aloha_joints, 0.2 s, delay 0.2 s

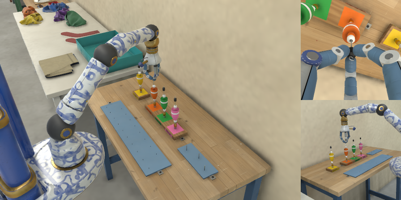R joints 8 42 24 60 -16 81 -53, 629 39 217, 0 0 -100, 41 91 0, 8, tips 0 -11 146, 10 6 146, -11 6 146. Torso joints 514. Base. Camera -287 -910 979, 56 60 -57, 71 -71 -5
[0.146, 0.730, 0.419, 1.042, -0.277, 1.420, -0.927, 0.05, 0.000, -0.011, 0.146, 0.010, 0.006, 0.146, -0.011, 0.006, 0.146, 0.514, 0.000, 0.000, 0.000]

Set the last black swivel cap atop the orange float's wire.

[0.147, 0.732, 0.418, 1.052, -0.277, 1.408, -0.925, 0.07, 0.000, -0.012, 0.146, 0.012, 0.007, 0.146, -0.013, 0.007, 0.146, 0.514, 0.000, 0.000, 0.000]
